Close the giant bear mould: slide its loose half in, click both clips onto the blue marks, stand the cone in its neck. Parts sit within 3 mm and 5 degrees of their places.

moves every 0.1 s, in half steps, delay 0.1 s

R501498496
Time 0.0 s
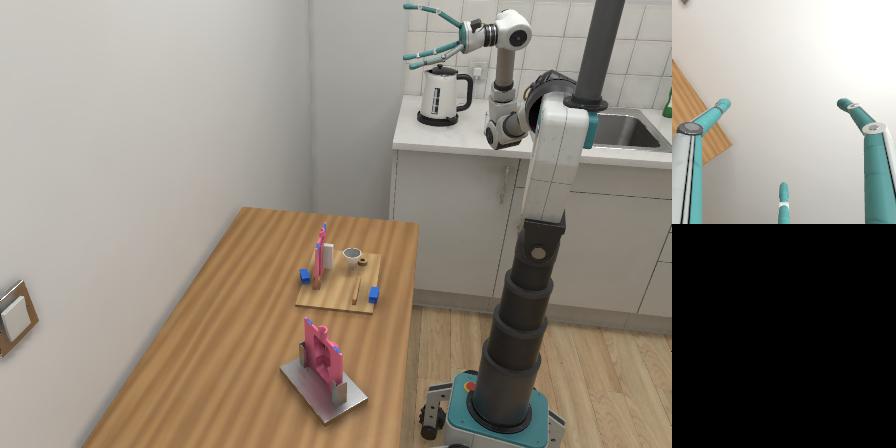C531 R550584629401511500496460591175t500404700i583548700m417548700e635660655

B500503501
B500511504
B499523508
B499535512
B498545515
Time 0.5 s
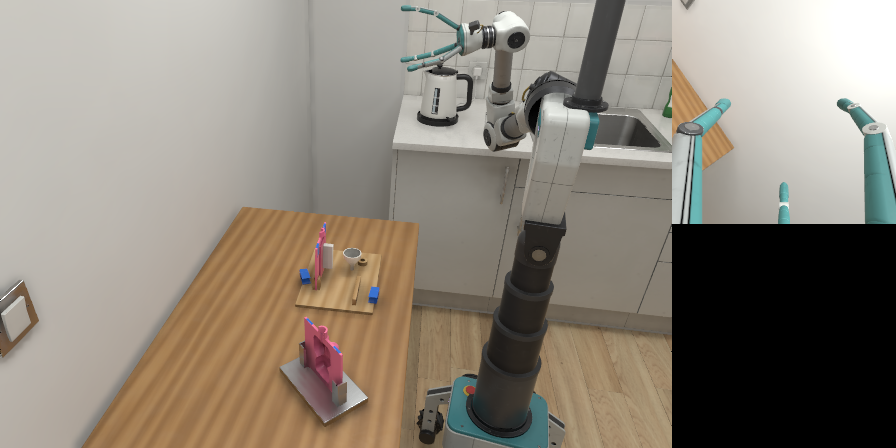C531 R544585618401511497493461592175t500404700i583548700m417548700e630659648

B498553518
B498559521
B498563522
B497566523
B497566524
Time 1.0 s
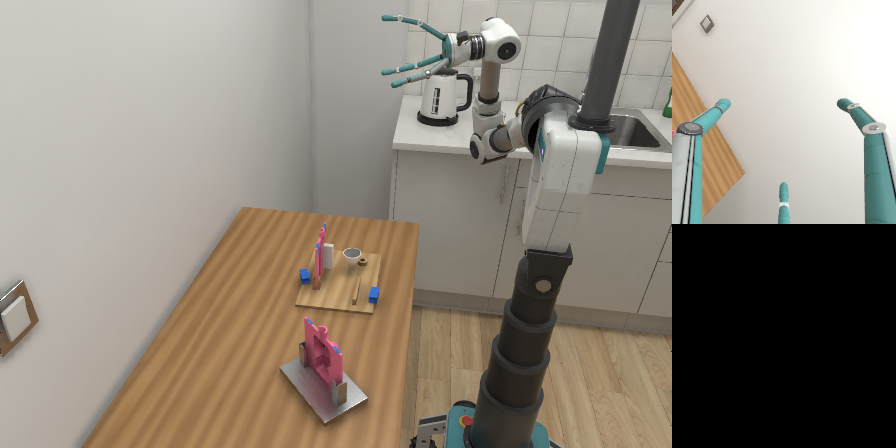C531 R529585581401511490487460591175t500404700i583548700m417548700e612658617

B497565523
B497562522
B498557520
B498549517
B499540514
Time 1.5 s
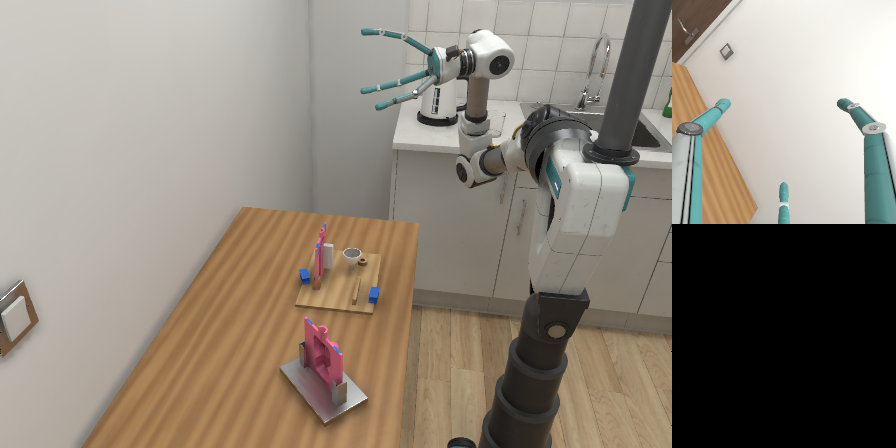C531 R517584542402511483480460589175t500404700i583548700m417548700e597660584

B499531511
B499520507
B499509503
hold
hold
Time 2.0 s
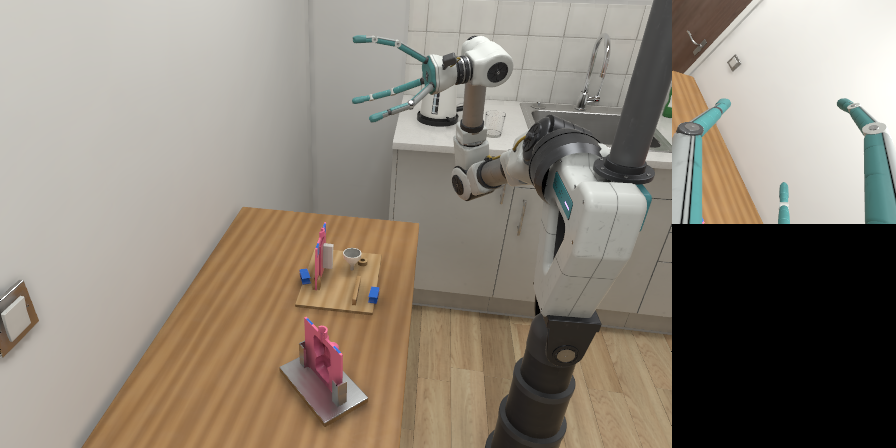C531 R514585531403511480478460589175t500404700i583548700m417548700e593661573

hold
hold
hold
R498514489510500492500t500502500i498499500m502499500 B500500500
R493538496521500485500t500508500i493496500m507496500
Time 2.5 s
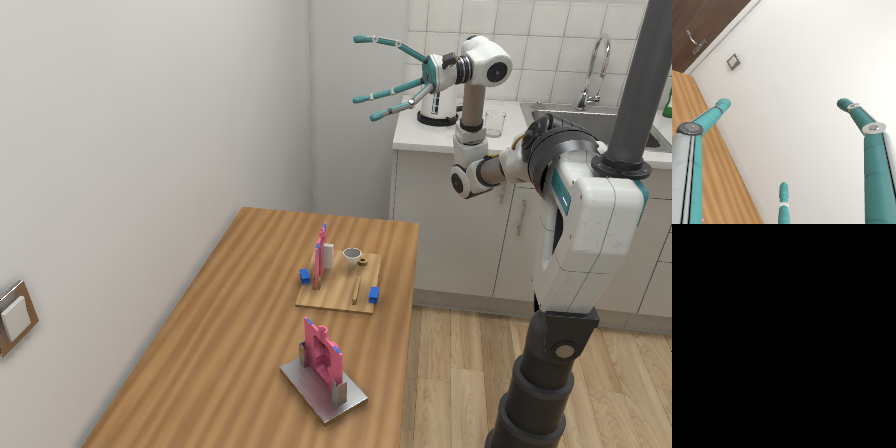C531 R514585532403511480477459589175t500404700i583548700m417548700e593660575

R489568502537498471500t500512500i490494500m510494500
R487592506551494461500t500511500i490495500m510495500
R484610506557492455500t500511500i491495500m509495500
R483622504558490454500t500511500i491495500m509495500
R483628504555488454500t500511500i491494500m509494500
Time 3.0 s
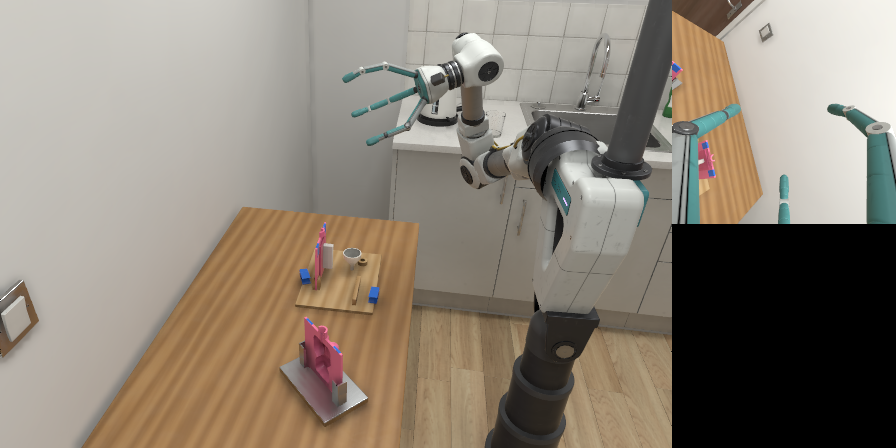C531 R512605534409539485463441572141t500424700i567539700m433539700e602653580

R483630504552486455500t500511500i491494500m509494500e535472520
R485632502547484456500t500511500i491494500m509494500
R485634502543482459500t500511500i490495500m510495500
R485636502540482459500t500511500i490495500m510495500
R485636502537480460500t500511500i490495500m510495500
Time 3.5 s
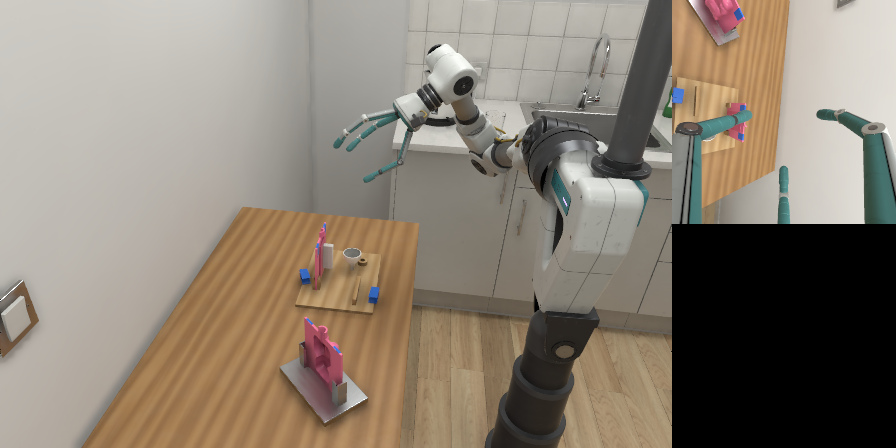C531 R509636536428569494436437544101t500444700i550529700m450529700e607646585

R483636501536480461500t500511500i490494500m510494500e509468515
R483636501534480462500t500512500i490494500m510494500e495472511
R481636500531480463500t500512500i490494500m510494500e481482507
R478636500529480466500t500512500i490494500m510494500e473500497
R478634500524482470500t500512500i489494500m511494500e473518490
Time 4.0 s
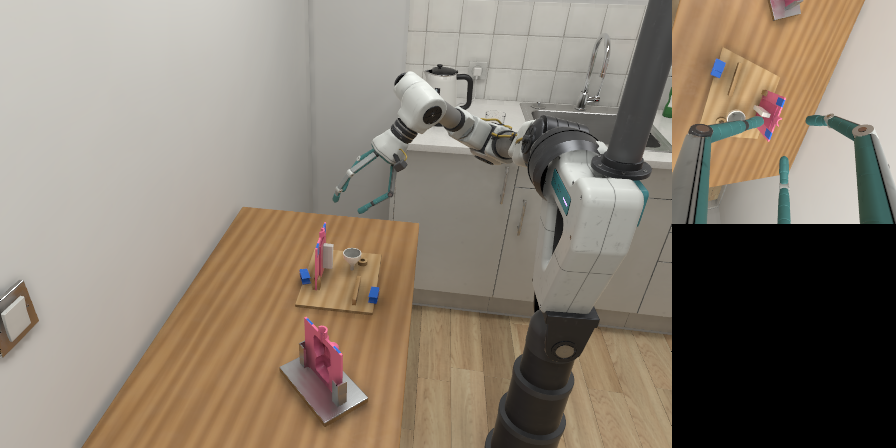C531 R506665537448585503417449521063t500464700i534519700m466519700e605641587

R478628500518486476500t500513500i489494500m511494500e482532484
R479608499512490484500t500512500i489494500m511494500
R484582499508494491500t500506500i495497500m505497500
R489552498t500503500i495497500m505497500
Rt500504499i495497499m505497499
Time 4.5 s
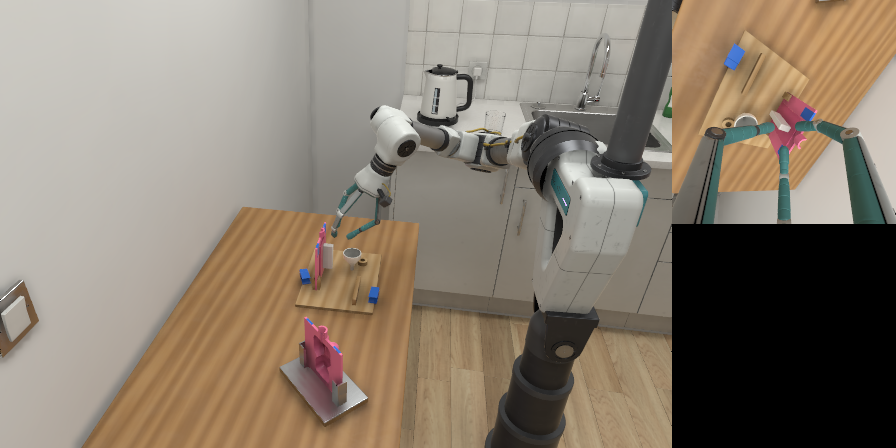C531 R503683538456590506411455513037t500477700i522513700m478513700e602647584

Rt500510497i489493496m511493496
Rt500499500i499499500m501499500
hold
Ri505503502m495503502
hold
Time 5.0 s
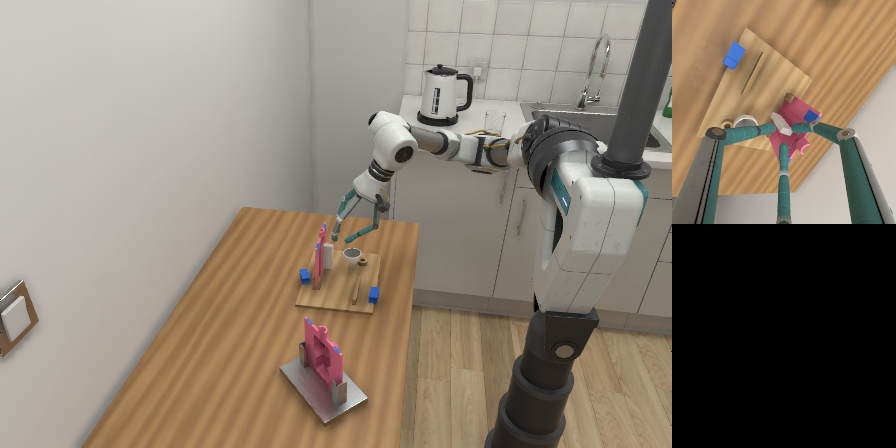C531 R503684538456590507411455513030t500478700i519511699m481511699e602647584

hold
R500494496
R502494494
R502494494
hold
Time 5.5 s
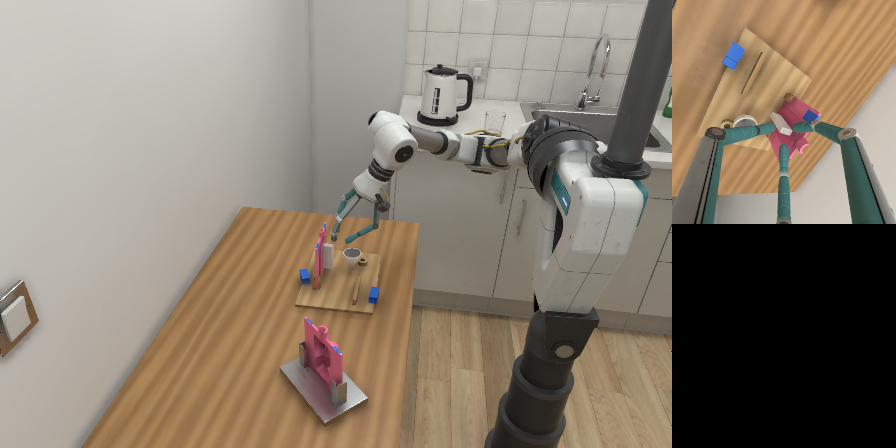C531 R503684538456589507411455513032t500477700i519511699m481511700e601647584

R502496497
hold
hold
R493516507500502500500
R485536516498502499500
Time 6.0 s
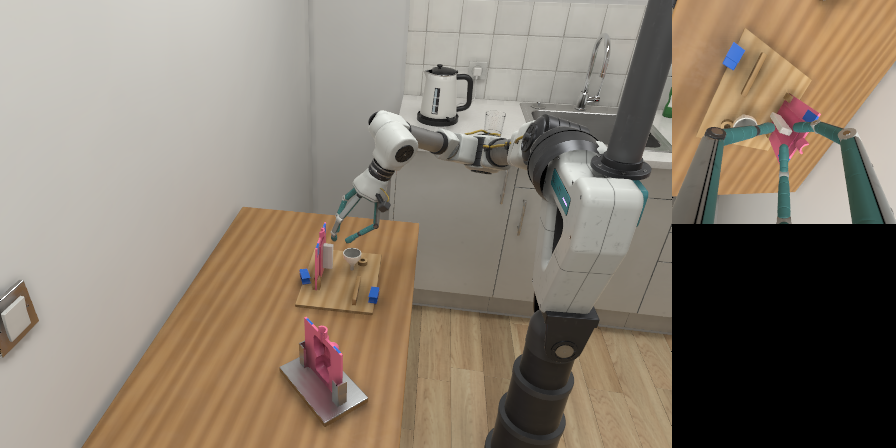C531 R502684538456589507411455513032t500477700i519511699m481511699e602647584

R478550519
R476554516e509520489
R476550508500502500500
R480542502
R486528500
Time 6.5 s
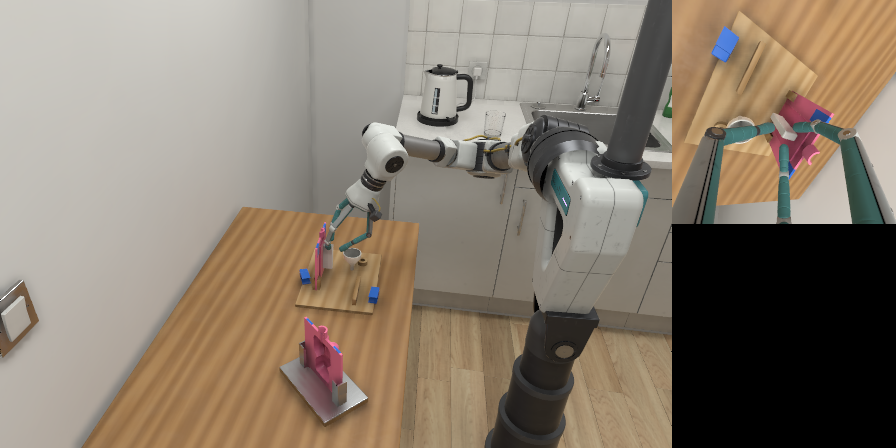C531 R498695541457590506411456514032t500477700i519511699m481511700e602651582

hold
hold
hold
hold
Rt500509500i490494500m510494500
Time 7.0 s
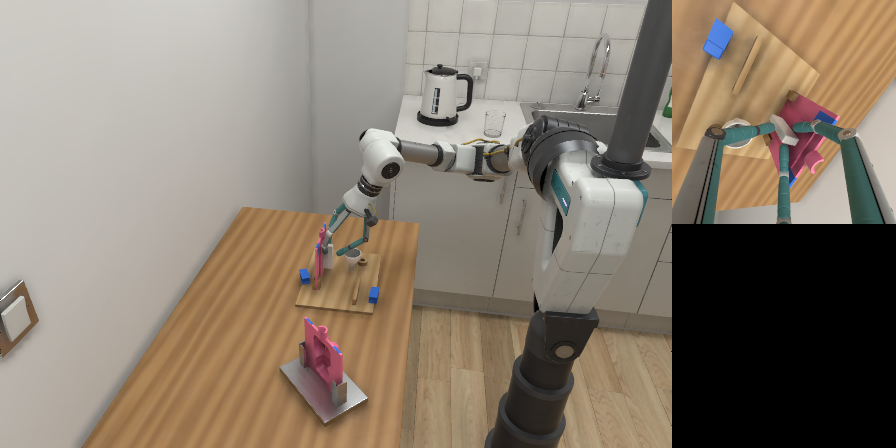C531 R497696541457590507411456514032t500477700i519511699m481511700e602652581

Ri489494501m511494501
Rt500507500i488493500m512493500
Ri491495499m510495499
Ri486493497m515492497
Ri482492495m518491495
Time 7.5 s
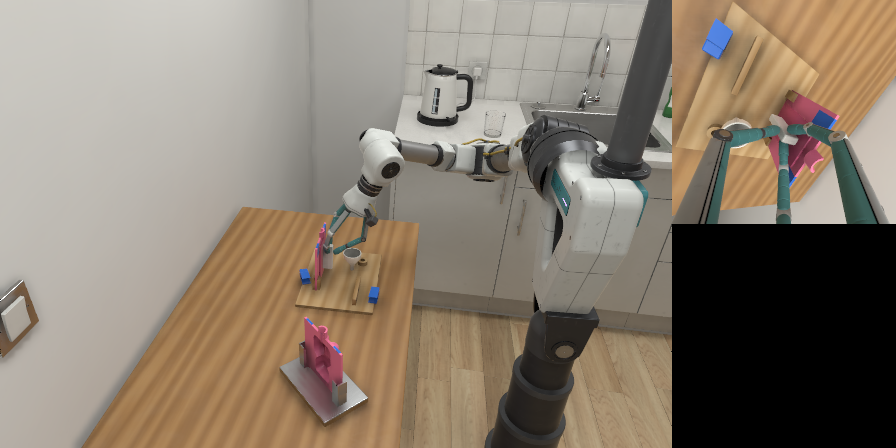C531 R497696541456590507411456514012t500486700i511505702m489505702e602652581

Rt500502500i479492493m521491492
Rt500503499i477493491m522492491
Ri476495491m523494491
Rt500504498i476496491m524495491
hold
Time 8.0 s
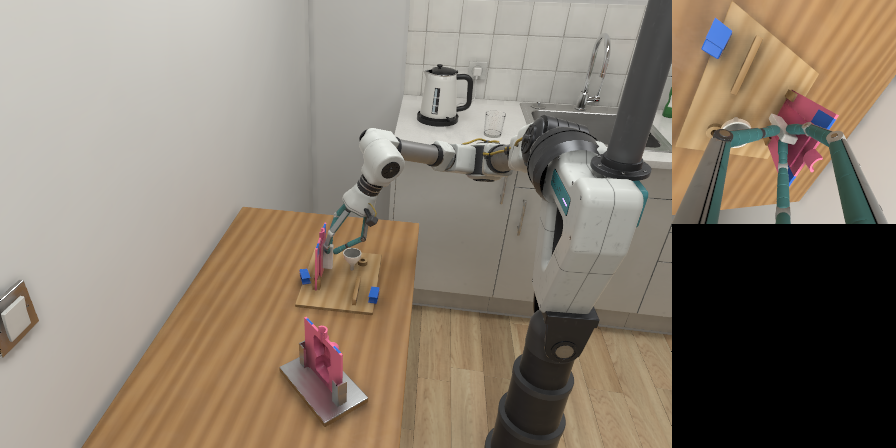C531 R497696541456590507411456514011t500487699i511504702m490505702e602652581

hold
hold
R502480497
R502462497
R502442497
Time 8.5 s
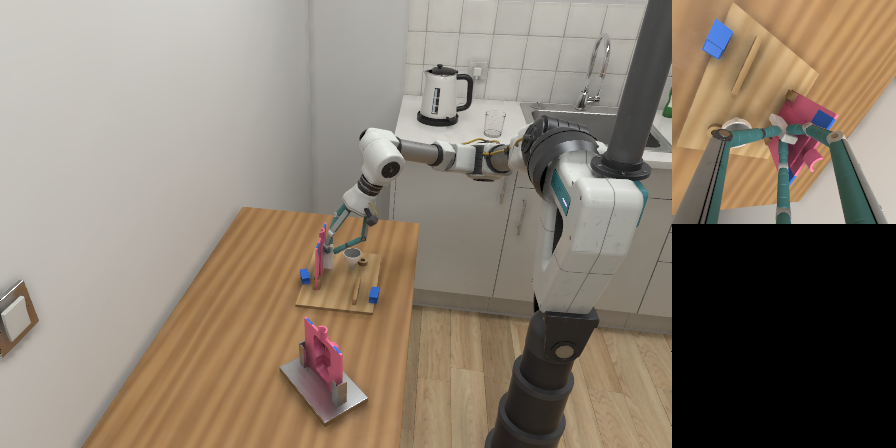C531 R497693541457590507411456514011t500487699i511504702m490505702e602651581

R500428496e480482506
R496412488497508498500e454490497
R487400475493520493500e423486494
R480398461488536490500e391476485
R470404450484552485500e368464480
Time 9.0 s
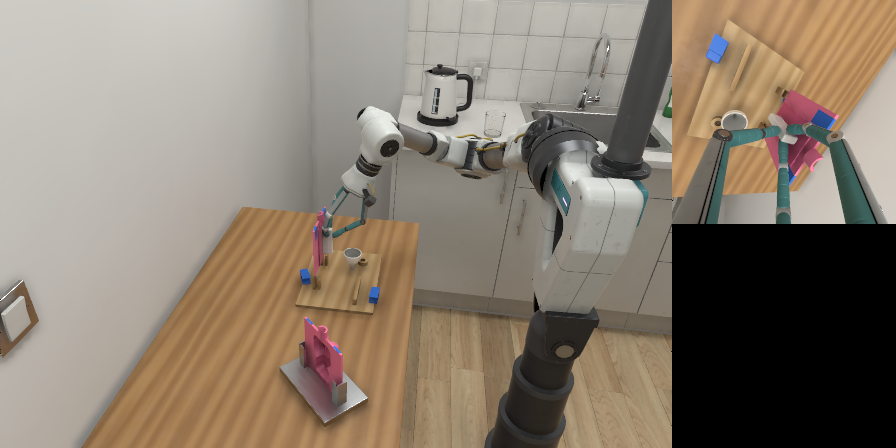C531 R495677538461592507412460527011t500487699i511505702m490505702e590648581

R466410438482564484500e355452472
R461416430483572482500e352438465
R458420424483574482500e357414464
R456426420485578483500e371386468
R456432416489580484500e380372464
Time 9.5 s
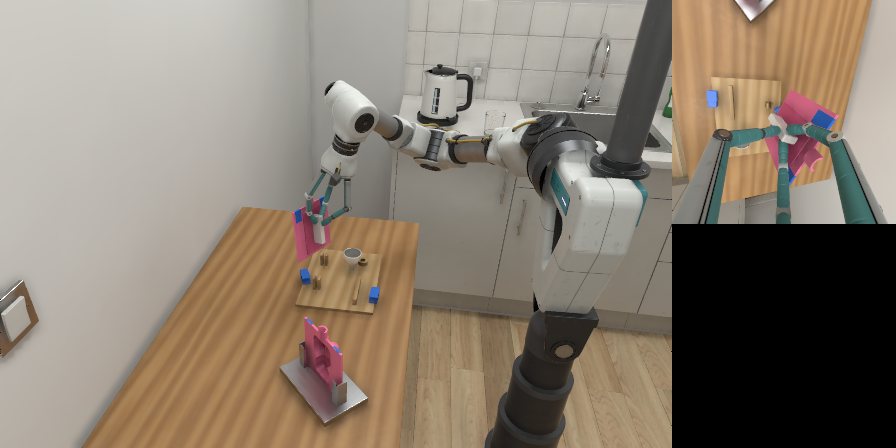C531 R488664526475596511429475565011t500487699i511505702m490505702e560636574

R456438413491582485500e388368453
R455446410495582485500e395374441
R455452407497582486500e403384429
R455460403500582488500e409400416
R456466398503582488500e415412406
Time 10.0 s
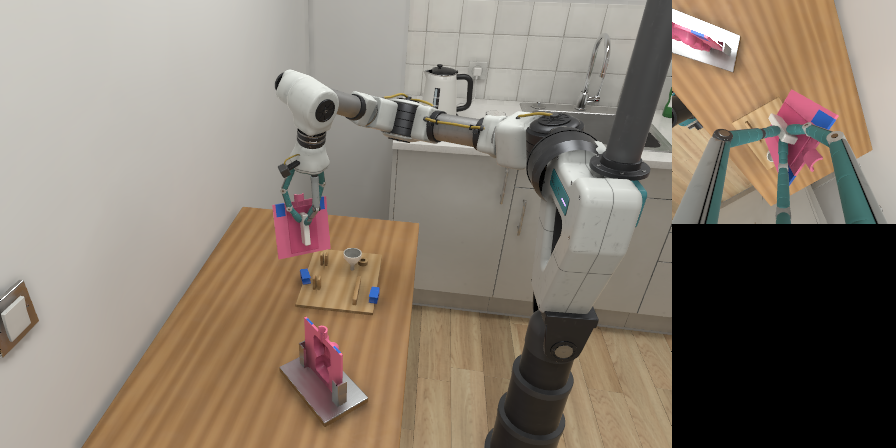C531 R480653507496599516477483596002t500489698i505504700m495503700e539612561

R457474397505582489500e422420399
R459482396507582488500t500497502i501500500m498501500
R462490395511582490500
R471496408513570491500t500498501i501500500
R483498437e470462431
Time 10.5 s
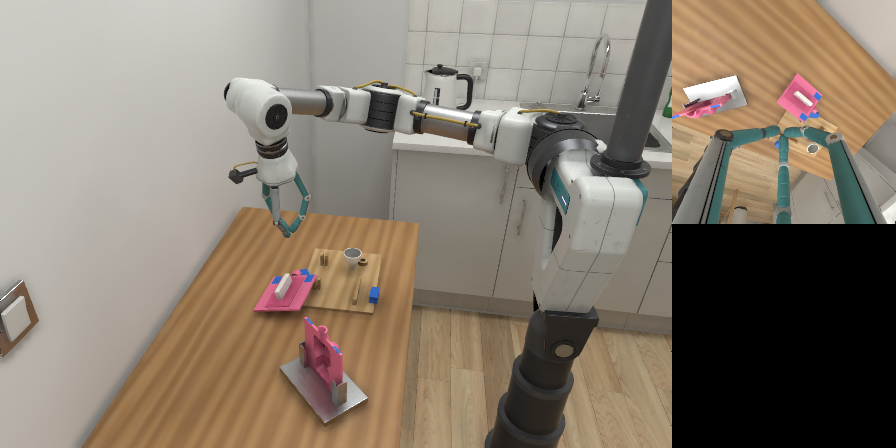C531 R473651488513597520526477594005t500487700i506503700m494503700e524599539

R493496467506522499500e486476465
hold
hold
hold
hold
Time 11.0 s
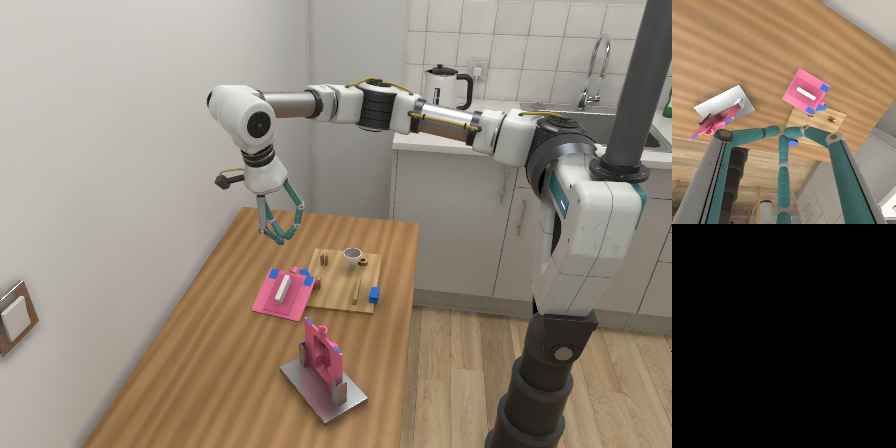C531 R472651486515597520532476592005t500487700i506503700m494503700e522596534

R501512517497500501500e511502524
R501526539492500505500e523498550
R502546568480500509500e547502594
R504558588468500513500e568518624
R506568599459500516500
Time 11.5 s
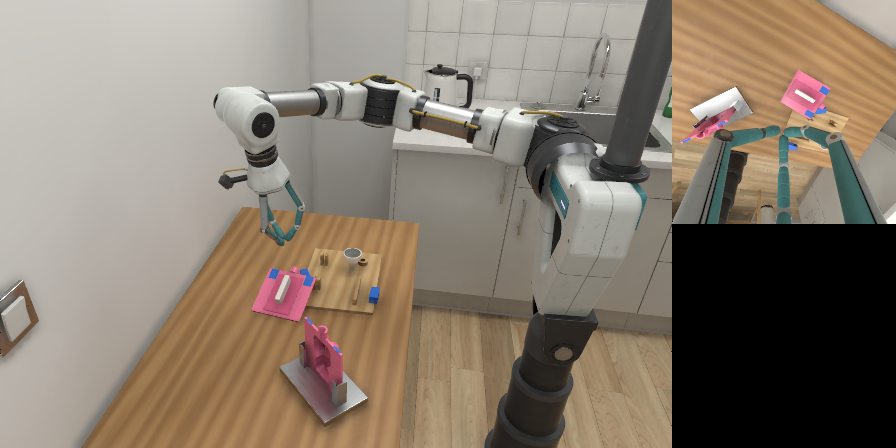C531 R472657493511599513533484593005t500487700i506503700m494503700e528596546

R507572601454500520500
R505576600453500522500
R504576598453500522500
R504580595454500520500
R504584590454500520500
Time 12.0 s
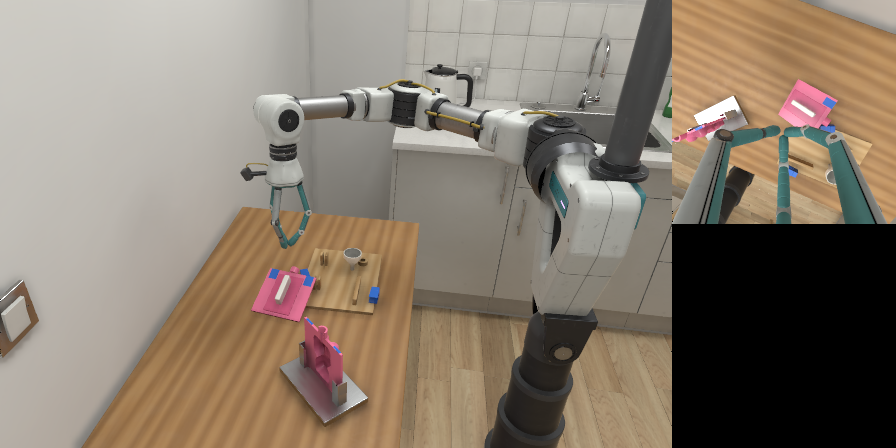C531 R471672511498598481532519593005t500487700i506503700m494503700e549610571

R502590587454502520500
R501594581454502520500
R499596568457502520500
R498594551462502519500
R495584527471502515500
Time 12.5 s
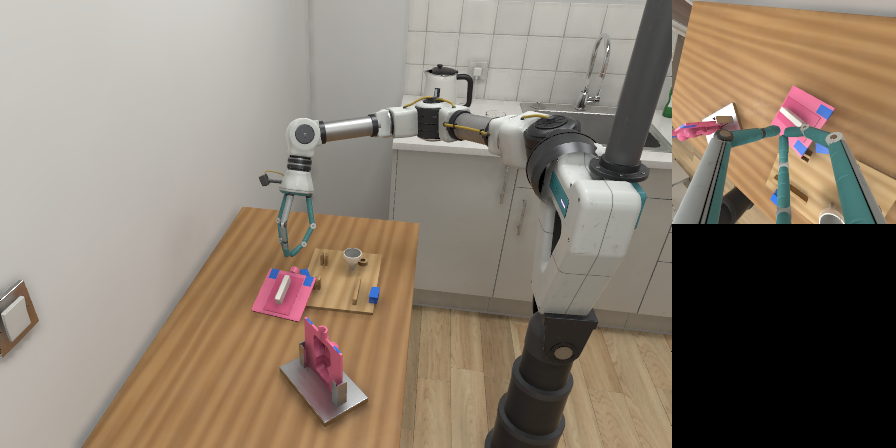C531 R470690524486587452528550582005t500487700i506503700m494503700e567624582

R495570508482502510500
R495544497
hold
R502506494499500502500
hold
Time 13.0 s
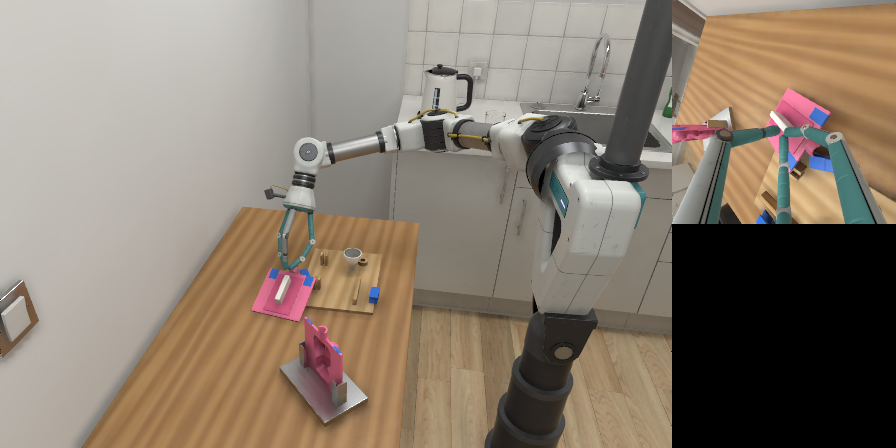C531 R469699525482582446526557578005t500487700i506503700m494503700e570629581

hold
hold
Rt500489500i511506500m489507500
R501498498
Ri511506500m489507500
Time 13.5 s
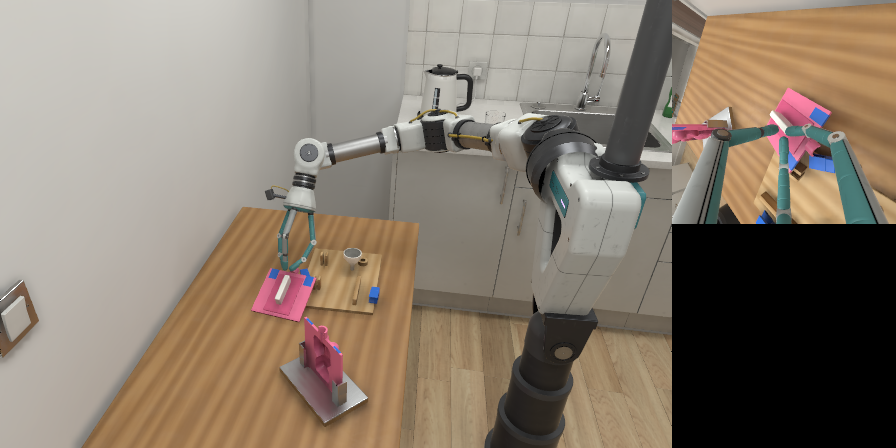C531 R469699525482582446526557578026t500477700i515509700m484509700e570629582

Rm495503500
hold
hold
hold
hold
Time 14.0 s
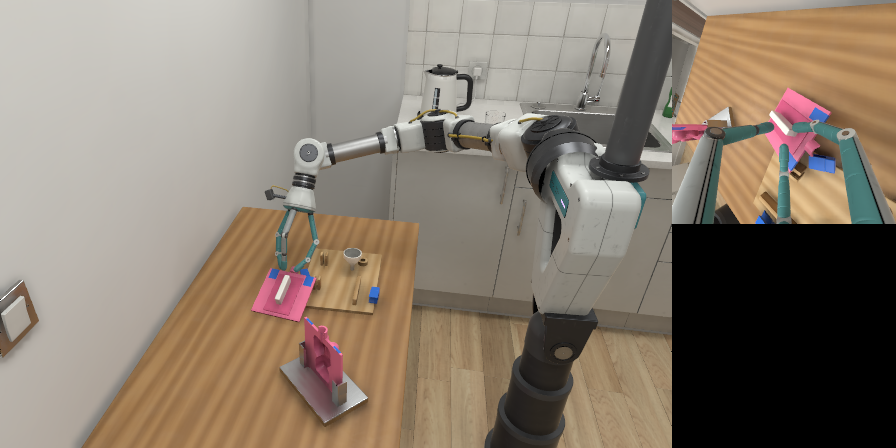C531 R469699525482582446526557578032t500476700i519511700m481511700e570630581

hold
R500508488
R497520479502500501500
R496530473
R494532472
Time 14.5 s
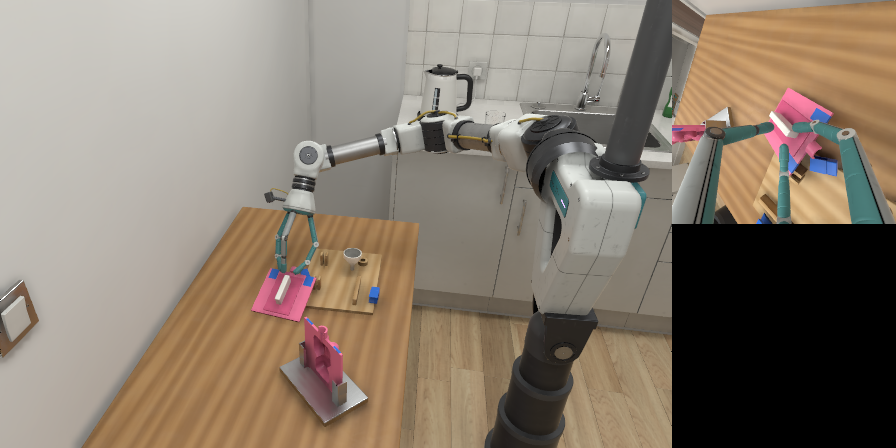C531 R469702523482582446526557578032t500476700i519511700m481511700e569631581

R494532475
R496528476
R496520483
hold
hold
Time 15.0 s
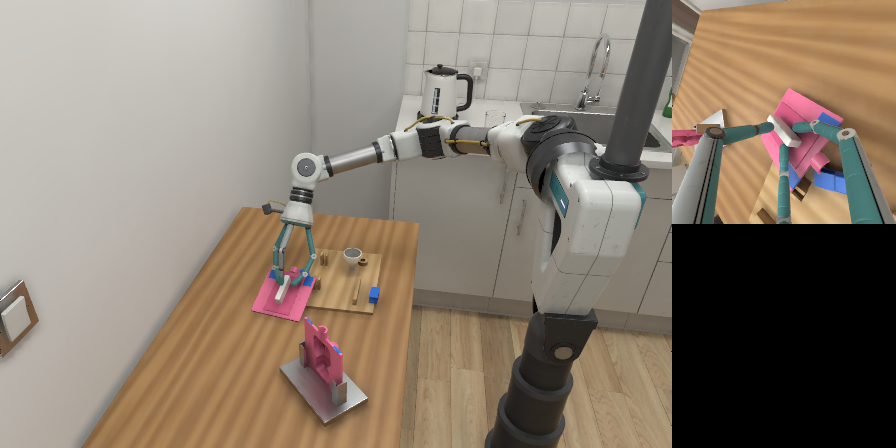C531 R467707519482582446526557578032t500476700i519511700m481511700e567633579

hold
hold
Rt500509500i489494500m510494500
Ri488493500m512493500
Ri489494500m511493500
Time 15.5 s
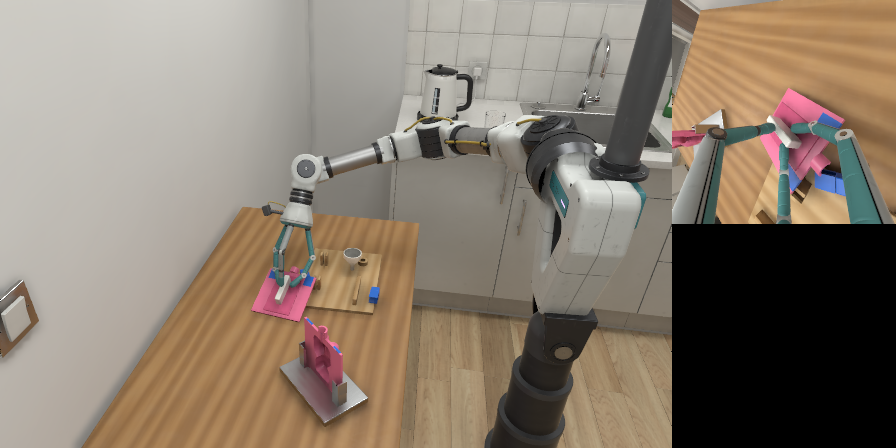C531 R467707519482582446526557578017t500483700i512506701m487507700e567633579

Ri491495499m510494499
Ri486494496m516493496
Ri481493494m520493494
Rt500501499i477494491m523493491
Ri476496491m524495491
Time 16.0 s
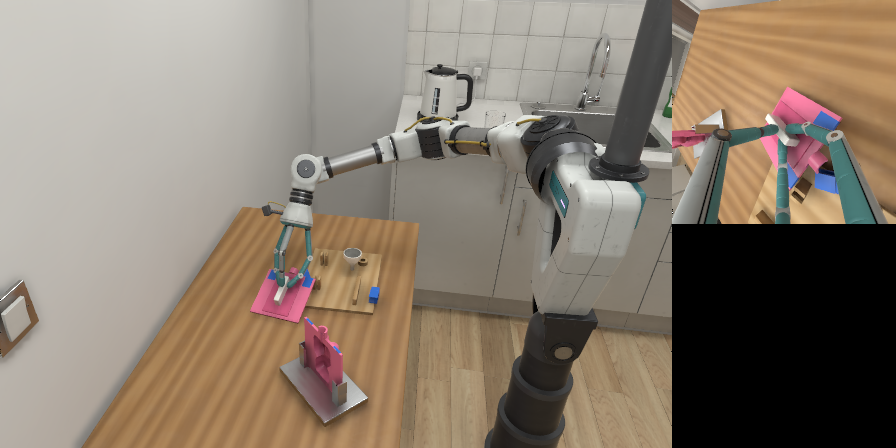C531 R467707519482582446526557578013t500483700i511503702m489503702e567633579

Rt500503498i474498491m525497491
hold
hold
hold
R502476497
